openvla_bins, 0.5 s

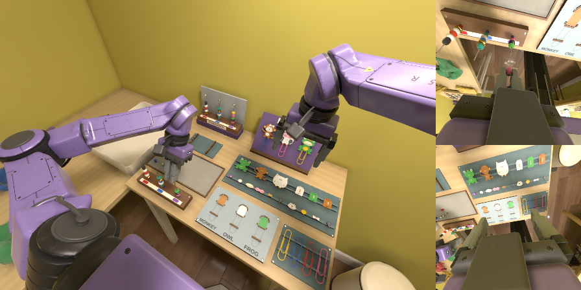R 198 18 482, 0 68 74, 85 39 -36, 94. L -145 99 594, -22 88 42, 86 38 -34, 12. Base. Camera 653, 0 -68 -74

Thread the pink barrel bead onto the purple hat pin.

128 128 128 128 128 128 255 128 143 145 128 128 128 25 128 128 128
